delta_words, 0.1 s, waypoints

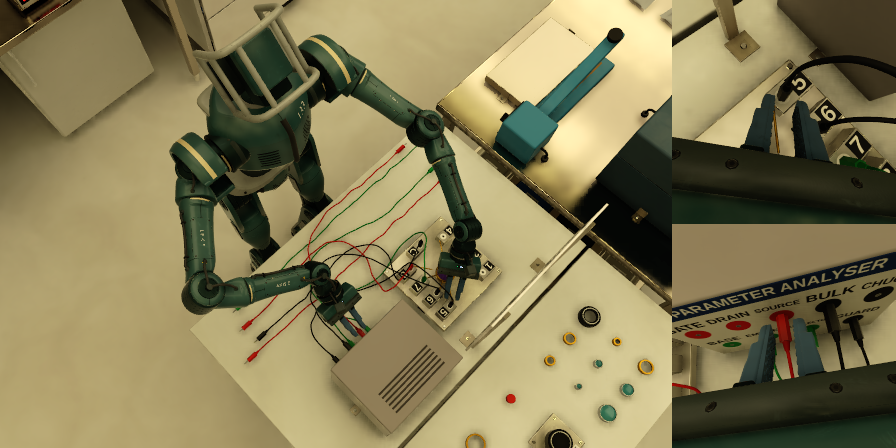R 48 1652 349, 52 66 -54, -72 1 -69, 20. L 319 1702 455, -11 75 -65, -99 0 17, 20. Base. Camera 1783, -1 93 37, 100 1 0

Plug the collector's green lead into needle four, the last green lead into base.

R left 55 up 22 away 25 cw 11 close 1 L left 1 up 26 away 70 tipaway 9 cw 4 tipright 5 B501500500
